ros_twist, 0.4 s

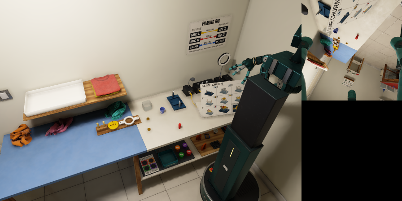R 98 410 1216, -68 15 -71, -19 -98 -2, 148, tips 0 -85 153, 73 42 153, -73 42 153. Base. Camera -1021 -567 2196, 28 68 -68, 92 -40 -2

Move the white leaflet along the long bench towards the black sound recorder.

finished: true
